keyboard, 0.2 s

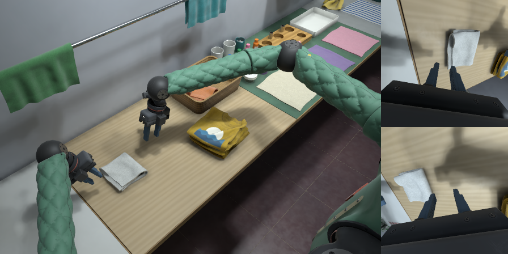R -136 926 862, -19 96 -19, 68 26 69, 43. L -317 937 668, 38 89 25, 76 -45 47, 27. Base. Camera 1027, 1 71 70, 100 -2 0

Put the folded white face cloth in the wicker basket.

R> a15 f11 s14 l1 L> a1 r12 s4 k2 e5 j5
